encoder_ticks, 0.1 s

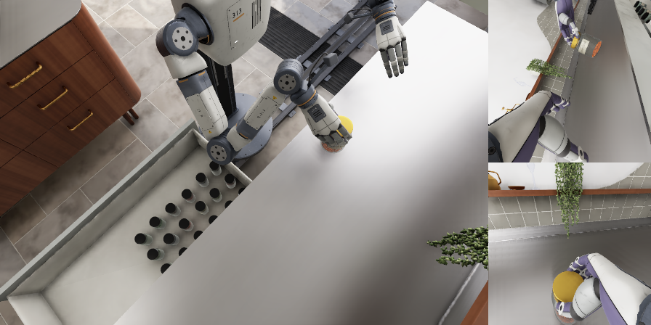R joints 44 16 -32 126 13 -104 83, 556 -68 1038, 36 50 -79, 86 -50 8, 60, tips 15 11 124, 21 85 125, 4 86 125, -13 80 122, -28 87 110. L joints 71 81 -78 127 52 -23 0, 539 250 992, 64 0 -76, -44 82 -37, 95, tips 15 8 124, 21 -100 126, 3 -103 125, -12 -102 121, -27 -100 105. Torso joints 651. Camera 623 -508 1750, -26 23 -94, 73 68 -4
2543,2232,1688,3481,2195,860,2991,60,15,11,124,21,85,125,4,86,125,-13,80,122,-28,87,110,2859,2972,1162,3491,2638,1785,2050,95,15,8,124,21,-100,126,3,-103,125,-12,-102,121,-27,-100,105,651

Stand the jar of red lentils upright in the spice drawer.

2544,2287,1756,3478,2206,843,2992,45,19,55,111,20,58,121,5,70,122,-12,75,121,-28,88,110,2857,2972,1162,3491,2634,1785,2052,95,16,9,124,20,-103,125,4,-103,125,-12,-102,121,-28,-102,104,652
